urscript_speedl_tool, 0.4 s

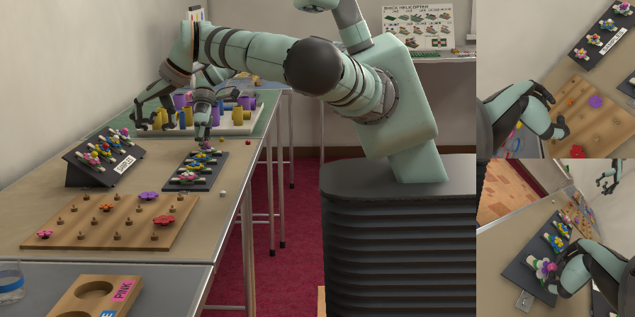R -110 418 1595, -3 100 2, -26 1 -97, 6, tips 14 26 90, 15 50 92, 5 37 53. L -178 281 1199, 0 100 0, 99 0 -15, 16, tips 14 -20 91, 14 -59 91, 6 -36 63. Base. Camera 453, -1 28 96, 100 4 0

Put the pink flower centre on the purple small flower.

speedl(in_tool([-0.001, 0.000, -0.005, 0.00, 0.00, 0.00]), a=5) # right
rq_move(223) # right
set_thumb([0.000, -0.006, 0.000]) # right
set_index([0.000, 0.009, 0.001]) # right
set_middle([0.000, -0.003, 0.008]) # right
speedl(in_tool([0.000, 0.000, 0.000, 0.00, 0.00, 0.00]), a=5) # left
rq_move(205) # left
set_thumb([0.000, 0.000, 0.000]) # left
set_index([0.000, 0.000, 0.000]) # left
set_middle([0.000, 0.000, 0.000]) # left
set_base([0.000, 0.000, 0.000])
